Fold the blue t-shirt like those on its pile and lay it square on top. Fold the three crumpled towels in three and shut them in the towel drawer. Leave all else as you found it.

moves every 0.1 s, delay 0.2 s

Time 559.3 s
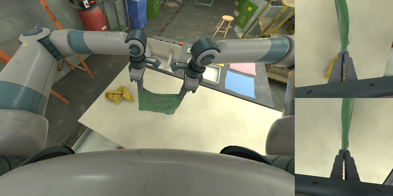C558 R543616321500600500521500598005e627546313 L486616335500600501479501402005e401551335 E500558

R466489507500489500500 L464490483500489501500
R472493505500491501500 L470493486500491501500
R478496503501493501500 L477495488499493501500
R487498501 L486497492
hold
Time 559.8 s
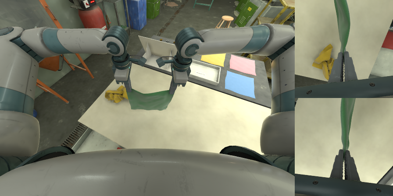C558 R529610325500600500504500600005e614542323 L472610328500600501496501400005e387548328 E500558

R499499500500499500500 L498499498500499500500
hold
hold
hold
hold
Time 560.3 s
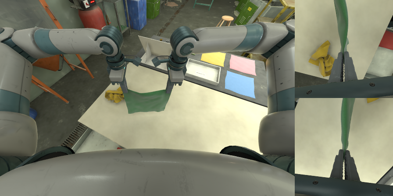C558 R526610326500600500500500600005e611542325 L468610327500600500499500400005e383547326 E500558

hold
hold
hold
hold
hold
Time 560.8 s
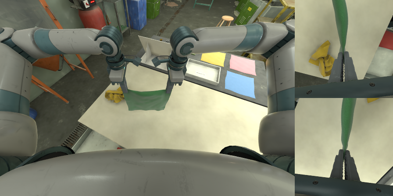C558 R526610326500600500500500600005e611542325 L468610327500600500499500400005e383548326 E500558

hold
hold
hold
hold
hold
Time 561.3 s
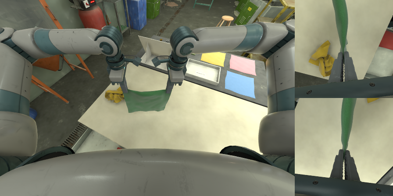C558 R526610326500600500500500600005e611542325 L468610327500600500499500400005e383548326 E500558

hold
B499500502
B498500509
R500499498 B496499518
B493498527
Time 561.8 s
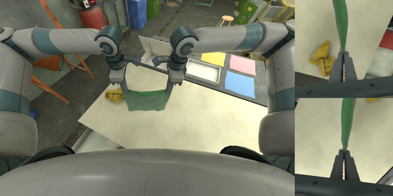C558 R526610326500600500500500600005e611542325 L468610327500600500499500400005e383548326 E500558

B491498535
B489497543
L500499498 B487497551
B485496559
B484496565
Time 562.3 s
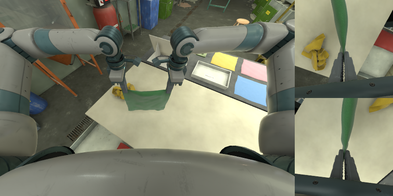C558 R526610325500600500500500600005e611542325 L468610326500600500499500400005e383547326 E500558

B482495570
B481495574
B481494578
B480494581
B479494582
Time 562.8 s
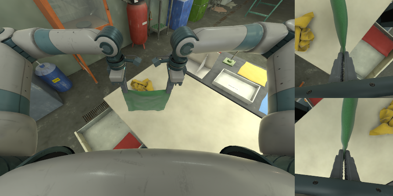C558 R526610325500600500500500600005e611542325 L468610326500600500499500400005e384547326 E500558

B479494582
B480494582
B480495581
B481495578
B482495574
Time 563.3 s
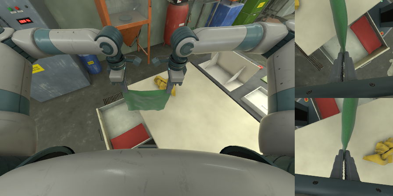C558 R526610326500600500500500600005e611542325 L468610326500600500499500400005e384548326 E500558

B483495569
B484496564
B485496558
B487496551
B489497544
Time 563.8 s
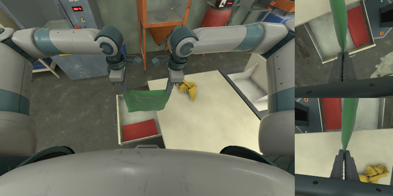C558 R526610326500600500500500600005e611542325 L468610327500600500499500400005e384548326 E500558

B491498536
B493499526
B496499517
B498500509
hold
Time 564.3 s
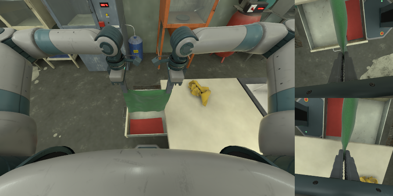C558 R526610326500600500500500600005e611542325 L468610327500600500499500400005e384548327 E500558

hold
hold
hold
hold
hold
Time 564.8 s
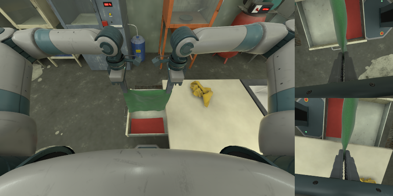C558 R526610326500600500500500600005e611542325 L468610327500600500499500400005e383548326 E500558

hold
hold
hold
hold
hold
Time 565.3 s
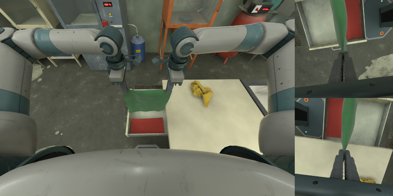C558 R526610326500600500500500600005e611542325 L468610327500600500499500400005e384548326 E500558

hold
hold
hold
hold
hold
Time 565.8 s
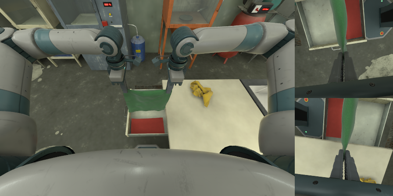C558 R526610326500600500500500600005e611542325 L468610326500600500499500400005e384548326 E500558

hold
hold
hold
hold
hold
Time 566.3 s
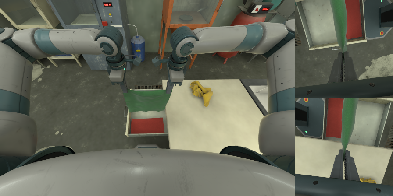C558 R526610326500600500500500600005e611542325 L468610326500600500499500400005e384548326 E500558

hold
hold
hold
hold
hold
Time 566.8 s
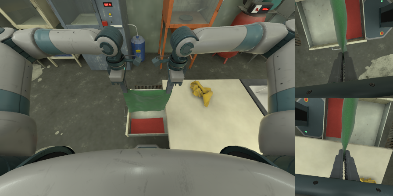C558 R526610326500600500500500600005e611542325 L468610326500600500499500400005e384548326 E500558

hold
hold
hold
hold
hold
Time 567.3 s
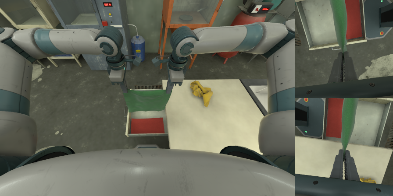C558 R526610326500600500500500600005e611542325 L468610326500600500499500400005e384548326 E500558

R500500504 L500500504
R501501510 L501501509
R501503518 L501503516
R501505523 L501505521
R501507527 L501507525
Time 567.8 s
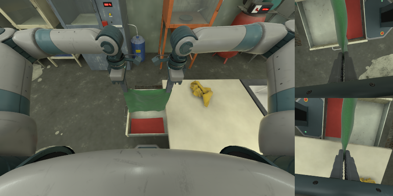C558 R526610328500600500500500600005e611542325 L468610329500600500499500400005e384548327 E500558

R501509528 L501509527501499500500
R501511528501499500500 L501511527
R501513527 L501513527
R501516527 L500516526
R501518527 L500518525
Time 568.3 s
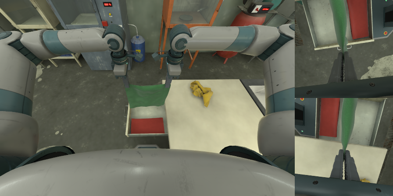C558 R527614339500600499500501600005e610545325 L469614339500600500499500400005e385550327 E500558

R500521526 L499522524
R500524524 L500524523
R500526521 L500526521
R500528517 L500527518
R500529512e494516502 L499529514501499500500
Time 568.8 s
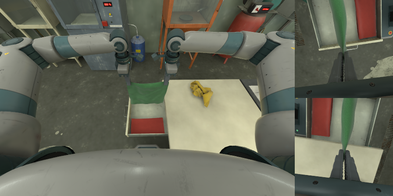C558 R527623351500600500500500600005e608551326 L469623350500600500500500400005e387555328 E500558

R499529508502500500500e494514502 L499529510
R500530504 L500530507502499499500
R500530503503500500500 L500530506
R500529501 L500529504502500500500e503515499
R500527501 L500527503502500500500e503513499
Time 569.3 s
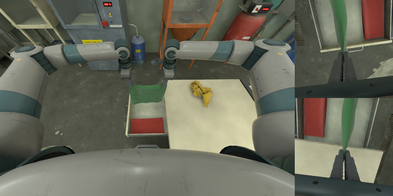C558 R527636356500600501500499600005e606557327 L469636356500600501500501400005e388562328 E500558

R500522500502500500500 L500522501502500500500
R500517500 L500517499
R500510500 L500510499
L500504499501499500500
hold
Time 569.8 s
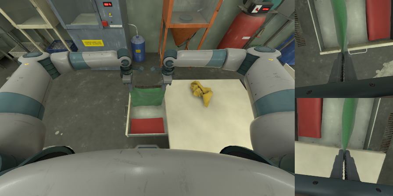C558 R527646356500600503500497600005e606563326 L469646357500600503500503400005e389568327 E500558

hold
hold
hold
hold
hold
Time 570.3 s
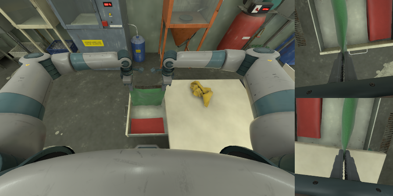C558 R527647356500600504500496600005e606564326 L469647357500600503500503400005e389569327 E500558

hold
hold
hold
hold
R500501495501499500500 L500502497501500500500
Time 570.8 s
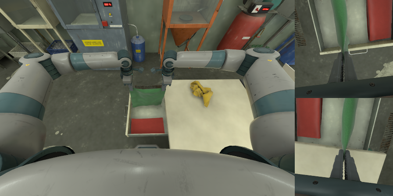C558 R527647356500600503500497600005e606564326 L469647357500600503500503400005e389569327 E500558

R500504491502499500500 L500505495503500500500
R500508486504500500500 L500509491504500500500
R500511483505500501500 L500511488505500500500
R500514480506500501500 L500514483506500500500
R500517478506500500500 L500516480506500500500
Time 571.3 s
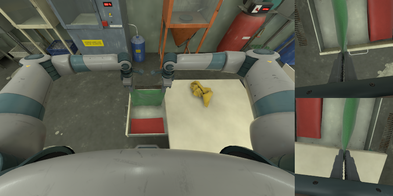C558 R527649354500600506500494600005e606565326 L469649356500600506500506400005e388570326 E500558

R499518477505500500500 L500518477505500500500
R500519478504500500500 L501519477504500500500
R500520478503500500500 L500520477503500500500
R500520478503500500500 L500520477503500500500
R500520478503500500500 L500520478503500500500
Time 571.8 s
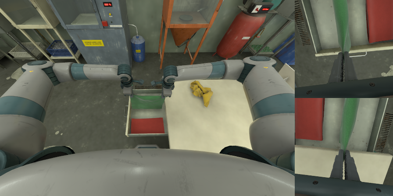C558 R527657345500599513500487599005e609571323 L469657348500599513500513401004e386575324 E500558

R500520478503500500500 L501520477503500500500
R500520479 L500520477
R500520478e499514496 L500520476502500500500
R501520478 L500520477
R500520478 L500521477e501515494
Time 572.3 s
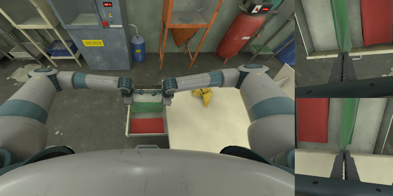C558 R527666337500599517500483599005e609579321 L469666338500599517500517401004e386583321 E500558

R500521479 L500521478e501514494
R500522481 L501521478
R500521484498500500500 L501521480497500500500
R500520486496500500500 L500519482495500500500
R500516490495500500500 L500516486495500500500
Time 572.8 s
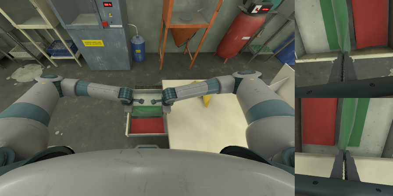C558 R527675328500599517500483599005e608585319 L469675329500598517500517402004e386589318 E500558

R500512492495499500500 L500513490496500499500
R500507495 L500508494
hold
L500500498499500500500
hold
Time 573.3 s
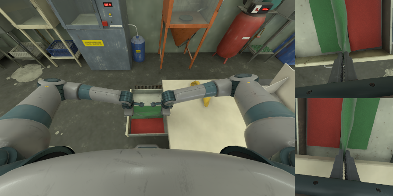C558 R527681325500599511499489599005e608589317 L469681325500599511500511401004e386594316 E500558

hold
hold
hold
hold
hold
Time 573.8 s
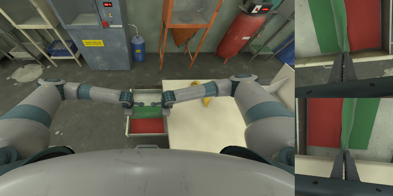C558 R527681325500599511499489599005e608589317 L469681325500599510500510401004e386594316 E500558

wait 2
R500501501498500500500 L500501501498499500500
R500503503495500500500 L500503503495499500500
R500505507491500500500 L500505507491500500500
R500507510488500500500 L500507510488500500500
R500509515486500500500 L500509515487500500500
R500510518486500500500 L500510518486500500500
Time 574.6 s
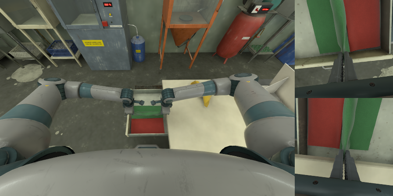C558 R527683326500600504499496600005e607589318 L469683326500600504500504400004e387593317 E500558

R500511521485500500500 L500511521485500499500
R499511522486500500500 L500511522485500499500
R499512523486500500500 L500512522486500499500
R500513522487501500500 L500513522487499500500
R500515521487501500500 L500514521488500500500
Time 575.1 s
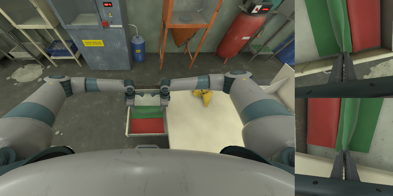C558 R527687335500598483499517598005e602588321 L469688335500598482500482402004e392592320 E500558

R500516520488500500500 L500515520488500500500
R500517519489500500500 L500517519488500500500
R499518519489500500500 L500518519489500500500
R499519518490500500500 L500519518490500500500
R500520517491500500500 L500519517491500500500
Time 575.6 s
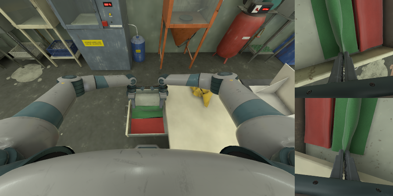C558 R527694344500593464500536593005e591592324 L469694344500593464500464407004e403596323 E500558

R500519515492500500500 L500519514492500500500
R500518512493500500500 L500517512493500500500
R500514509495500499500 L500514510495500500500
R500510506497500499500 L500511506496500500500
R500506503 L500506503
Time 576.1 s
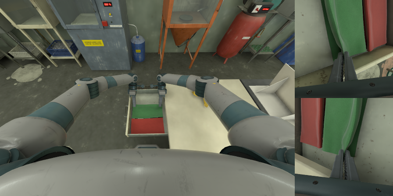C558 R527703351499588452500548588005e574600324 L469703351500588452500452412004e420602324 E500558

hold
hold
hold
hold
hold
hold
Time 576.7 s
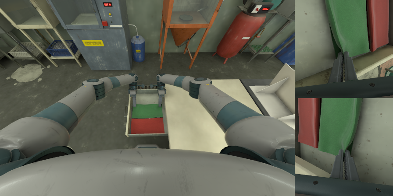C558 R527705352500587450500550587005e567602324 L469705352500587450500450413004e427604324 E500558

hold
L499498498
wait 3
R500501499 L500501499
R500502500500500500510 L500502500500500500510
R500503500501500500506 L500503500501500500507
